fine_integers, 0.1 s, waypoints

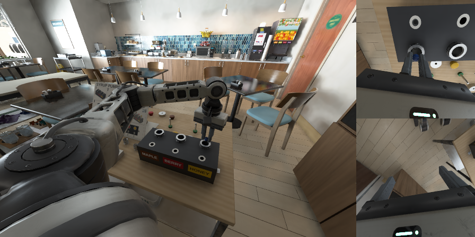R 311 -256 445, 0 0 -100, 0 100 0, 110. L 436 262 147, -1 0 -100, -23 97 0, 16. Base. Head 48 32. Camera 100 66 476, 57 63 -54, 74 -67 0
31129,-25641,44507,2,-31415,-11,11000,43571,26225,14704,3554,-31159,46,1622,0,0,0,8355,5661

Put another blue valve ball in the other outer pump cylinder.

31059,-25712,44509,1,-31415,-12,11000,43423,26359,13104,3442,-31175,44,22,-31,-5,7,8333,5662
